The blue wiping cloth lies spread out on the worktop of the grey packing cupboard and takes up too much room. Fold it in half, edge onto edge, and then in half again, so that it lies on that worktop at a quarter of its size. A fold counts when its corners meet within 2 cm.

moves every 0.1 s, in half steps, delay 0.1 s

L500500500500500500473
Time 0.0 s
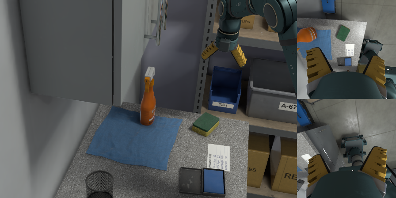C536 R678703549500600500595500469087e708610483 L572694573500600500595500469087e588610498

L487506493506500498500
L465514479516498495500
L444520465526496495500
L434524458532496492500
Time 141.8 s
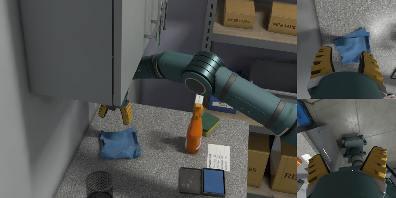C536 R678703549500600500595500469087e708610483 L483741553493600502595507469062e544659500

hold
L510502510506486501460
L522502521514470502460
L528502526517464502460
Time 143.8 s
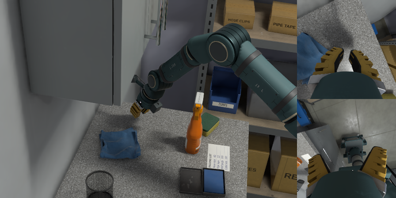C536 R678703549500600500595500469087e708610483 L504750573466590529569503572016e562646517

L502536503
L500524500500498500500
hold
hold
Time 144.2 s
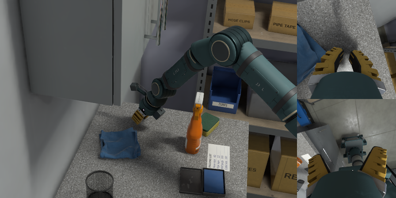C536 R678703549500600500595500469087e708610483 L505757574463588529562500579016e564651522

L500500500
hold
hold
L496482495
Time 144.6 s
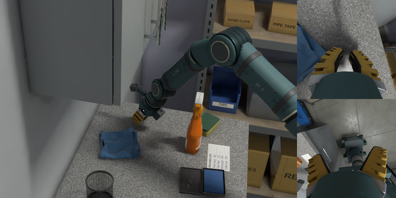C536 R678703549500600500595500469087e708610483 L505757574463588529561500579016e564651522

L492466486499500498500
L483454475493502491500
L476456463485502481500
L467468452480502475500
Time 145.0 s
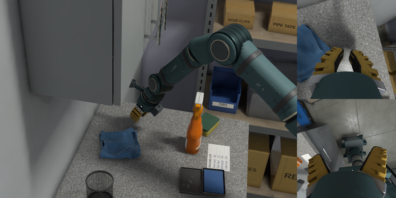C536 R678703549500600500595500469087e708610483 L502750571467591526562500579016e562647518

L463482443478502472500
L459494435478504472500
L459502435478504472500
L459508435479502473500
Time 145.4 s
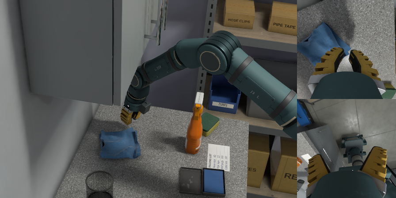C536 R678703549500600500595500469087e708610483 L495747558486598511564500577016e554648508

L463516440480502475500
L473534450488502484500
L483550465
L491554479
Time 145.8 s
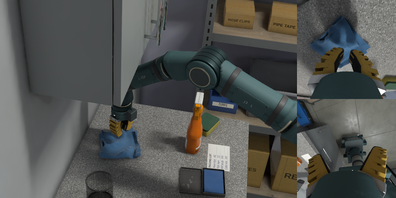C536 R678703549500600500595500469087e708610483 L488752547500600500565500576016e547658505

L496548488
L499536496
L500524500
L506512508500496500500
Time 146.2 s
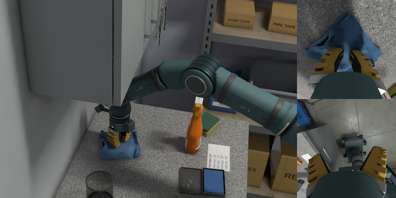C536 R678703549500600500595500469087e708610483 L487761545500600500564500576016e545665505

L514504517500494500497
L521504529500492500500
L526504536500490500500e509500518
L532504544500486500500e512500521
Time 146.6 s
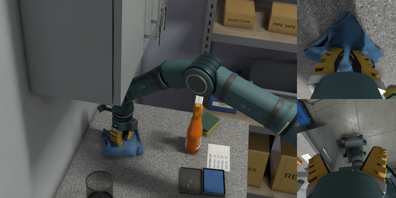C536 R678703549500600500595500469087e708610483 L489761549500600500561500579015e546665507

L537504550500486500500
L541504555500484500500
L542504556500484500500
L542504556500482500500
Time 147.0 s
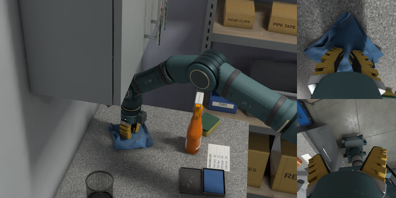C536 R678703549500600500595500469087e708610483 L497761559499600500552500585015e549665512

L542504556500482500500
L542504556500482500500
L544504559502484499500
L543504558499484498500
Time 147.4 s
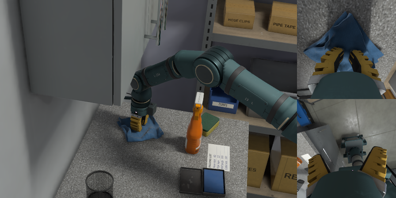C536 R678703549500600500595500469087e708610483 L505761570499600500541500591015e554666519

L542504556499482498500
L542504556500482500500
L542504556500484500500
L542504553500484500500
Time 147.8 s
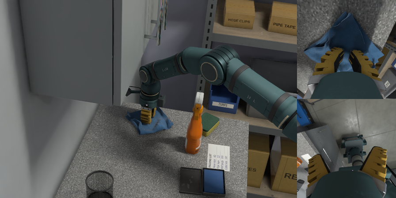C536 R678703549500600500595500469087e708610483 L513761581500600500530500595015e559668525

L537504547500484500500
L532504541502488499500
L526504536502490499500
L520504528500492500500
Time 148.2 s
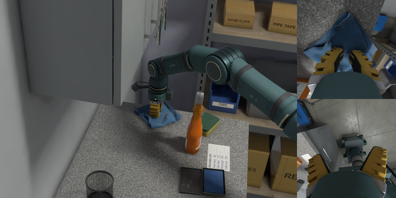C536 R678703549500600500595500469087e708610483 L520761590500600500521500598015e564671531

L516504520500494500500
L510504513500496500500
hold
hold
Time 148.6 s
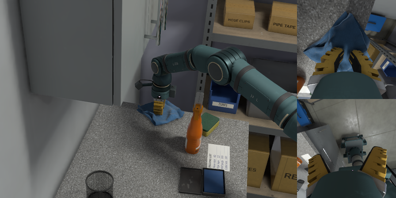C536 R678703549500600500595500469087e708610483 L523761594499600500517500598015e566673533

hold
hold
hold
hold
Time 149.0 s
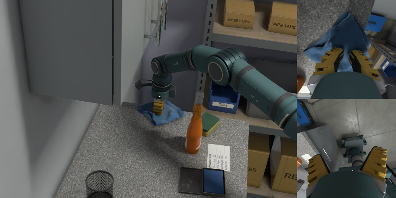C536 R678703549500600500595500469087e708610483 L523761594499600500517500598015e566673533

hold
hold
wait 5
L497504490
L494504479
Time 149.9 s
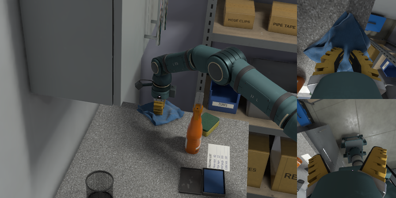C536 R678703549500600500595500469087e708610483 L523761594500600500517500598015e566673533

L490504472
L489504470
L490504467
L490504467
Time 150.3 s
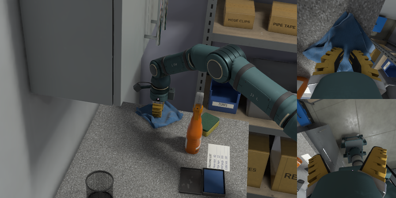C536 R678703549500600500595500469087e708610483 L521761590500600500517500598015e565670531

L490504467
L488504469
L490504467
L490504467
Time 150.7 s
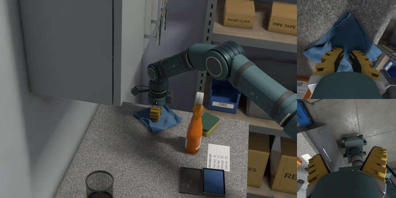C536 R678703549500600500595500469087e708610483 L519761583500600501517500598015e563666528

L490504467
L487504467
L486504466
L482504461
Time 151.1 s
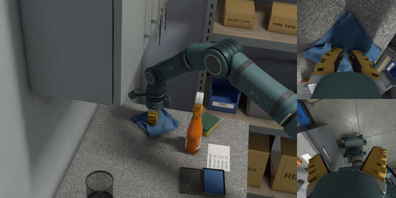C536 R678703549500600500595500469087e708610483 L517761577500600501517500598015e561662525

L476504453e478490472
L471504447
L466504438
L466504435
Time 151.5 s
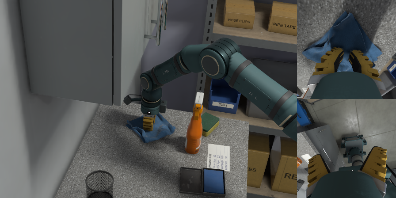C536 R678703549500600500595500469087e708610483 L512761568500600501517500598015e557660520

L465504433
L464504432
L465504433
L465504436
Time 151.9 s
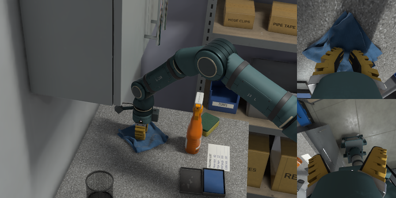C536 R678703549500600500595500469087e708610483 L505761555500600501518500598015e553657513

L467504439
L472504445
L477504455
L480504462
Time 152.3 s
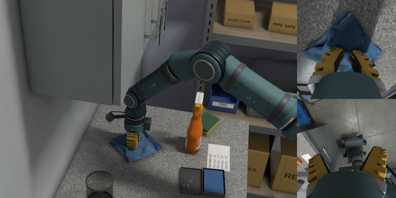C536 R678703549500600500595500469087e708610483 L499761543500600501517500598015e550655507

L484504470
L489502476
L494488487
L499470496
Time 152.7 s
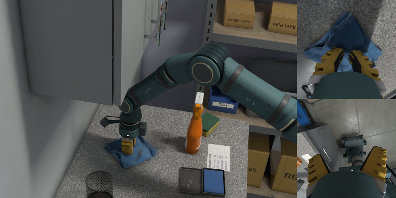C536 R678703549500600500595500469087e708610483 L495761537500600500518500598015e548655504

L501448504501502504500
L503436513501502512500
L507444541506504523500
L509462569508506532500
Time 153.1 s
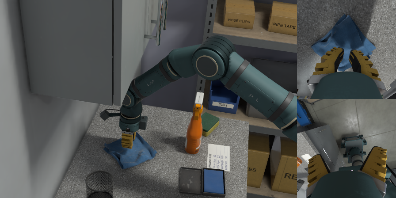C536 R678703549500600500595500469087e708610483 L495752538496600501518500598015e551648503

L512482593507508535500
L511494601507508538500
L513506597509508537500
L512514590507508535500
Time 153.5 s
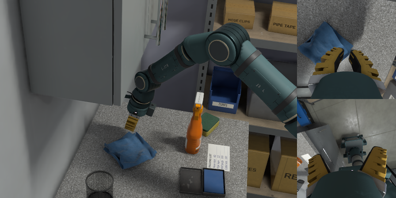C536 R678703549500600500595500469087e708610483 L497747555472596507523500597015e560643513

L510530571505506526500
L508544549505504516500
L503546523
L503534510
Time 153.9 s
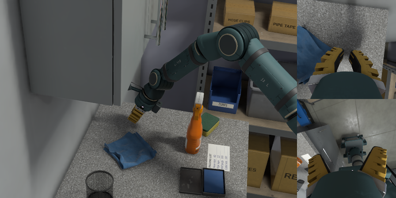C536 R678703549500600500595500469087e708610483 L499752570456589513528500596015e569650526

L501520504
hold
L500504500
hold
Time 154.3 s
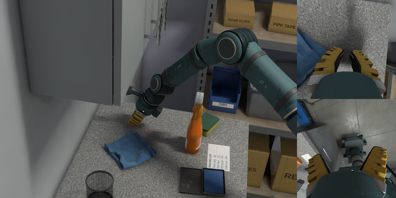C536 R678703549500600500595500469087e708610483 L500757571455588514528500596015e570654529

hold
hold
L499488493496500488500
L500476484491500476500
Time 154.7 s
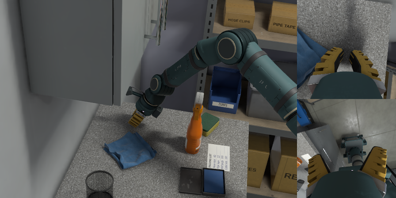C536 R678703549500600500595500469087e708610483 L500757571456589513528500596015e570654529

L498468478490500467500
L501470479490500465500
L501474476490500465500e456500454
L502478473491500466500
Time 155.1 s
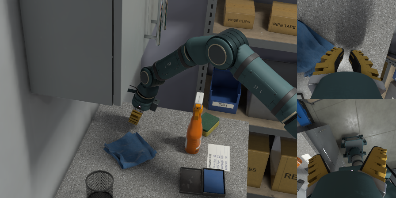C536 R678703549500600500595500469087e708610483 L500751567476597506528500596015e561652520

L501482469491500466500
L503488472492498468500
L504494482495484481500
L504500492499470493500
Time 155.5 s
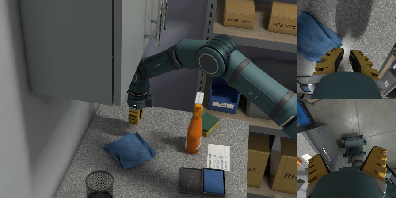C536 R678703549500600500595500469087e708610483 L501748561499600501526500597015e554654513

L502502496499464498500
L501502494500462500500
L501504494500460500500
L502502496500462500500
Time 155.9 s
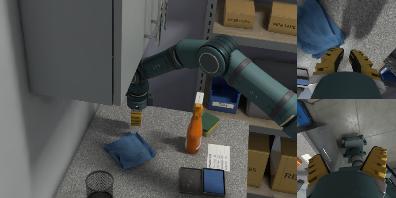C536 R678703549500600500595500469087e708610483 L501748560500600500500500600015e555654514

L502502496500462500500
L500502497500462500500
L499502496500462500500
L502502496500462500500
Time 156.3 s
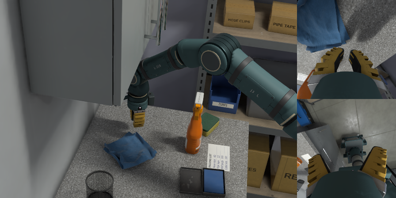C536 R678703549500600500595500469087e708610483 L501749559500600500473500596015e556653515

L502502496500462500500
L502502496500462500500
L501502494500462500500
L502502496500462500500
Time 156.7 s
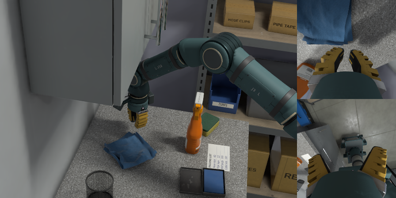C536 R678703549500600500595500469087e708610483 L502749558500600500447500585015e557653516

L500502497500462500500
L500502497500462500500
L501502494498462501500
L502502496500462500500
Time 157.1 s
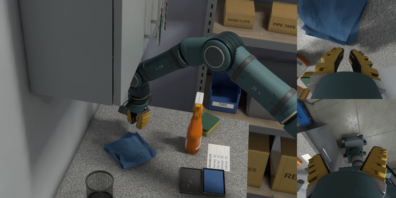C536 R678703549500600500595500469087e708610483 L502750557500600500426500567015e558652517

L502502496500462500500
L501502494500462500500
L502502496500462500500
L502502496500462500500
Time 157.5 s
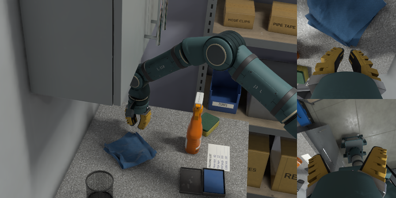C536 R678703549500600500595500469087e708610483 L502750556500600500410500545015e559652518

L502502496500462500500e501500502
L500502497500462500500
L500502497500462500500
L502502496500462500500
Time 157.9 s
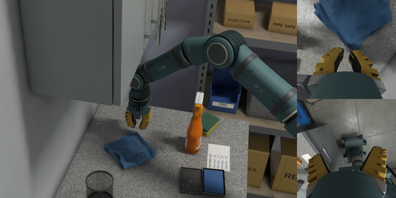C536 R678703549500600500595500469087e708610483 L502750556500600500402500518015e560652519

L502502496500462500500
L501502494500462500500
L501502494500462500500
L502502496500462500500
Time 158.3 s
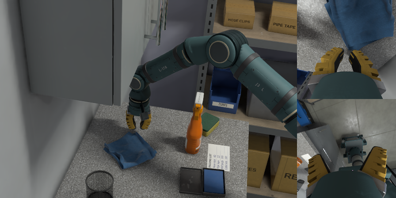C536 R678703549500600500595500469087e708610483 L502751555500600500400500490015e561652520

L503502498500464500500
L502502496500462500500
L499502496500460500500
L499502496500462500500
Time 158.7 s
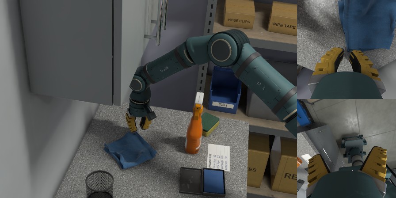C536 R678703549500600500595500469087e708610483 L503751554500600500407500464015e563652522

L502502496500462500500
L502504496500464500500
L500512497500478500500
L500524500
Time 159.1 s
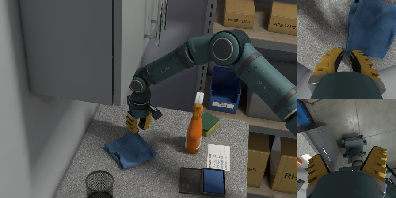C536 R678703549500600500595500469087e708610483 L503752553500600500419500441015e564652523

L500530500
L500532500
L500524500
L500518500
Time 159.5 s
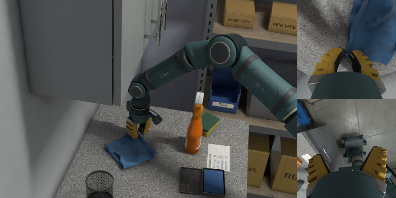C536 R678703549500600500595500469087e708610483 L503758553500600500420500440015e563656524

L500510500500500500500
L500504500
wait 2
L500500500500500500484
hold
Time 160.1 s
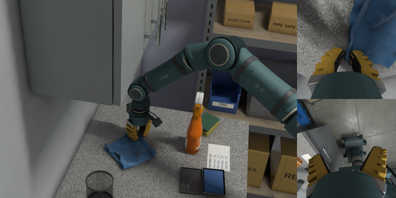C536 R678703549500600500595500469087e708610483 L503760553500600500420500440015e563658525

hold
hold
hold
hold
